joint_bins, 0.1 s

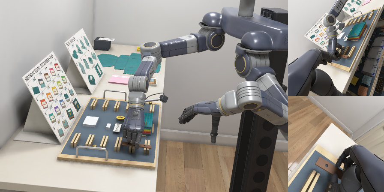R joints -11 77 -93 52 90 -43 -15, 499 219 53, 0 0 -100, 27 96 0, 8, tips 18 30 107, 18 62 108, 6 44 65, -10 42 58, -21 41 53. L joints 101 62 -59 93 111 -100 -62, 337 410 206, 14 -22 -97, -54 80 -26, 96, tips 15 12 123, 21 -106 124, 4 -106 125, -13 -107 122, -28 -104 102. Torso joints 559. Base. Camera 835 1600 763, -23 -91 -34, -97 22 7

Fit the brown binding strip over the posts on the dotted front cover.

144 130 126 147 126 127 132 0 128 128 128 128 128 128 128 128 128 128 128 128 128 128 128 128 128 128 128 128 128 128 255 128 128 128 128 128 128 128 128 128 128 128 128 128 128 128 128 128 128 128
